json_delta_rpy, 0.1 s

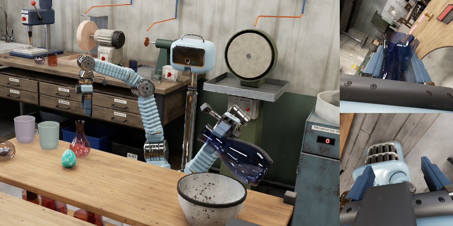R 425 -202 935, 0 0 -100, 0 -100 0, 94. L 219 763 1125, 68 73 -1, 27 -27 -92, 45. Camera 703 1730 1530, -33 -90 -30, -94 32 6

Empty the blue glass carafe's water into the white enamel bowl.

{"left": {"position": {"x": -16.5, "y": 11.5, "z": -9.0}, "rotation": {"roll": 1.0, "pitch": 0.8, "yaw": 1.9}, "grip": 0.38}}
